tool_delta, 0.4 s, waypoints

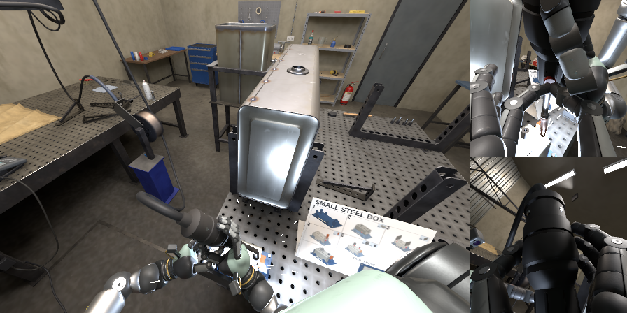R -67 474 218, -60 -63 49, 79 -55 27, 66, tips 0 -42 144, 23 39 146, 0 42 147, -23 35 147. L -48 565 211, 92 -27 29, 26 -15 -95, 0, tips 0 9 144, 23 -78 145, 0 -1 145, -23 -78 145. Base. Head -20 41. Camera 870, 0 66 75, 100 0 0

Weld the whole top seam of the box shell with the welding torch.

R504504497498501502485t500534491i500484497m500481497r500481496 L500504506500500500500t500472482i500499500m500539470r500499500 B500500500
